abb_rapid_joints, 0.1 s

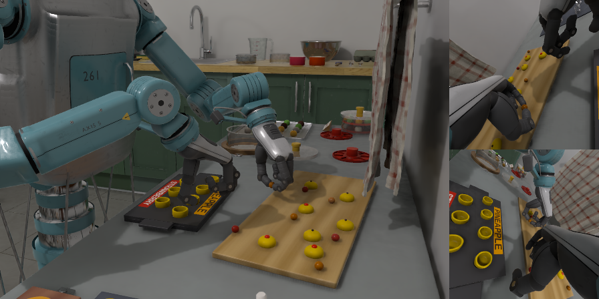R joints 38 40 -39 118 51 -71 -1, 460 -135 55, -1 0 -100, 63 78 0, 30, tips 16 14 111, 16 76 107, 6 43 75. L joints 49 13 -49 93 27 -72 16, 543 8 34, 0 0 -100, -81 58 0, 3, tips 17 -33 106, 18 -57 108, 6 -44 71. Torso joints 233. Base. Camera 724 -769 346, -33 90 -27, 94 35 -1
T_ROB_R: MoveAbsJ [37.5,39.9,-39.4,118.1,50.7,-70.9,-1.0], vmax, fine, tool0;
T_ROB_R: g_MoveTo 29.9;
T_ROB_R: Set_thumb [15.5,14.5,111.2];
T_ROB_R: Set_index [16.2,75.6,107.4];
T_ROB_R: Set_middle [5.9,43.2,74.6];
T_ROB_L: MoveAbsJ [48.6,12.6,-49.3,93.1,26.8,-72.3,16.4], vmax, fine, tool0;
T_ROB_L: g_MoveTo 2.6;
T_ROB_L: Set_thumb [17.5,-32.8,105.8];
T_ROB_L: Set_index [18.4,-57.3,107.8];
T_ROB_L: Set_middle [6.3,-43.5,71.2];
Set_torso [233.4];
Set_base [0.0,0.0,0.0];

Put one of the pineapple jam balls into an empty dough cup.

T_ROB_R: MoveAbsJ [39.6,38.2,-38.2,112.6,48.7,-70.3,0.8], vmax, fine, tool0;
T_ROB_R: g_MoveTo 27.7;
T_ROB_R: Set_thumb [14.5,12.5,113.2];
T_ROB_R: Set_index [16.1,74.0,107.6];
T_ROB_R: Set_middle [6.0,43.2,74.4];
T_ROB_L: MoveAbsJ [44.3,17.4,-49.3,104.8,26.5,-76.4,18.4], vmax, fine, tool0;
T_ROB_L: g_MoveTo 2.1;
T_ROB_L: Set_thumb [17.4,-33.2,105.5];
T_ROB_L: Set_index [18.4,-57.1,107.4];
T_ROB_L: Set_middle [6.2,-43.5,71.1];
Set_base [-0.1,0.0,0.0];
